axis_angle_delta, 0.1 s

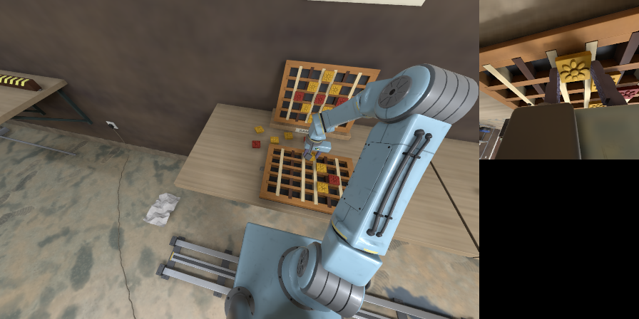R 547 3 49, -1 -1 -100, -1 -100 1, 43. Base. Camera 11 202 656, 57 14 -81, 24 -97 0

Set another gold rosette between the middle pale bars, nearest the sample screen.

position: 0.0 0.1 -0.6; gripper: 3.4
base: 0.0 0.0 0.0
